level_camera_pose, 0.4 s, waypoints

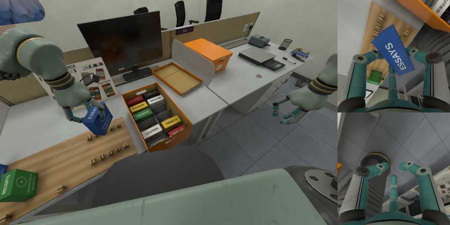R 489 395 282, -1 100 -2, 64 -1 -76, 28, tips 0 -22 147, 19 11 147, -19 11 147. L -305 357 266, 0 100 -1, 100 0 -3, 43, tips 0 38 147, 20 -16 144, -19 -17 144. Base. Head -10 52. Camera 624, 0 79 61, 100 0 0
R622599320499600498564499424028t500500500i500500500m500500500 L424589316500600499600500497043t500500500i500500500m500500500 B500500500 E500500

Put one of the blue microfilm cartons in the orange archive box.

Rt500501500 L445588333501600499593499464030t500484495i493508496m506512496 E498498
